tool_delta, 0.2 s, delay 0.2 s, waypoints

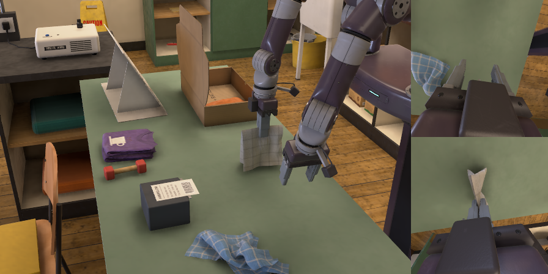R 167 693 1349, -1 100 1, -25 -1 97, 6. L 223 672 1062, -10 93 36, 97 1 24, 60. Base. Camera 815, 0 47 89, 100 1 0

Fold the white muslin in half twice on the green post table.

R499511520500500500498 L500500500500498500500 B500500500
